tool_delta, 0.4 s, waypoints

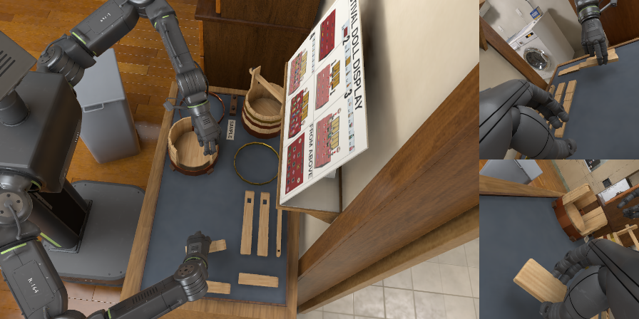R -44 1109 278, 22 96 16, -16 -13 98, 26, tips 13 19 104, 20 57 106, 5 58 105, -8 34 50, -18 33 45. L -41 992 551, -2 99 -15, -55 11 83, 21, tips 12 -23 104, 20 -56 105, 5 -56 105, -8 -33 55, -18 -33 50. Base. Camera 1183, 6 89 46, 100 -6 0

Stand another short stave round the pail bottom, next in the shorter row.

R510578466469458460485t500512497i499493498m500495498r500501499l500501499 L542473467510515563501t500500500i500500500m500500500r500500501l500500500 B500500500
